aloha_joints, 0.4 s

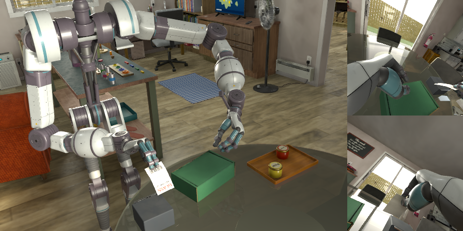R joints 9 12 -40 108 93 38 -91, 607 37 169, 88 6 -46, 46 2 89, 0, tips 22 50 152, 30 65 155, 6 67 155. L joints 51 74 -72 97 -18 16 148, 623 339 163, 5 -82 -57, -100 -6 0, 13, tips 21 -41 153, 30 -75 154, 6 -75 155. Torso joints 550. Camera 1587 -345 881, -81 40 -43, 48 88 -8
[0.884, 1.287, -1.251, 1.695, -0.316, 0.281, 2.591, 0.11, 0.021, -0.041, 0.153, 0.030, -0.075, 0.154, 0.006, -0.075, 0.155, 0.153, 0.216, -0.696, 1.890, 1.626, 0.661, -1.585, 0.00, 0.022, 0.050, 0.152, 0.030, 0.065, 0.155, 0.006, 0.067, 0.155, 0.550]

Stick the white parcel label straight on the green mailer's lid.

[0.883, 1.289, -1.247, 1.697, -0.314, 0.281, 2.588, 0.11, 0.022, -0.041, 0.154, 0.030, -0.075, 0.155, 0.006, -0.075, 0.155, 0.270, 0.154, -0.878, 1.812, 1.650, 0.754, -1.624, 0.00, 0.022, 0.061, 0.149, 0.030, 0.056, 0.151, 0.007, 0.061, 0.152, 0.549]
